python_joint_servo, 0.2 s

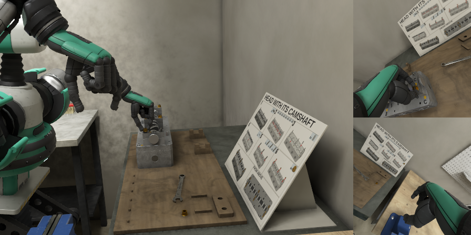R joints 109 88 -45 121 -81 107 -147, 347 -345 1216, 0 0 -100, 100 1 0, 30, tips 15 16 125, 15 78 126, 6 44 74, -10 40 66, -22 39 59. L joints 144 65 -120 143 71 -81 89, 405 179 1014, 4 1 -100, -98 -18 -5, 2, tips 16 -34 124, 16 -57 125, 7 -45 63, -10 -43 56, -22 -41 51. Torso joints 222. Base. Camera 461 -945 1341, 5 97 -26, 100 -6 -5
right.servo_j([1.908, 1.529, -0.784, 2.103, -1.413, 1.860, -2.558])
right.gripper.move(0.030)
right.move_thumb(0.015, 0.016, 0.125)
right.move_index(0.015, 0.078, 0.126)
right.move_middle(0.006, 0.044, 0.074)
right.move_ring(-0.010, 0.040, 0.066)
right.move_little(-0.022, 0.039, 0.059)
left.servo_j([2.506, 1.128, -2.086, 2.503, 1.231, -1.407, 1.550])
left.gripper.move(0.002)
left.move_thumb(0.016, -0.034, 0.124)
left.move_index(0.016, -0.057, 0.125)
left.move_middle(0.007, -0.045, 0.063)
left.move_ring(-0.010, -0.043, 0.056)
left.move_little(-0.022, -0.041, 0.051)
torso.move(0.222)
base.move(0.000, 0.000, 0.000)

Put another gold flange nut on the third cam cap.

right.servo_j([1.908, 1.528, -0.784, 2.103, -1.415, 1.860, -2.559])
right.move_little(-0.021, 0.039, 0.060)
left.servo_j([2.503, 1.145, -2.087, 2.507, 1.218, -1.391, 1.533])
left.gripper.move(0.000)
left.move_thumb(0.016, -0.047, 0.120)
left.move_index(0.018, -0.044, 0.121)
left.move_ring(-0.010, -0.044, 0.055)
left.move_little(-0.021, -0.041, 0.051)
base.move(0.000, 0.000, 0.001)
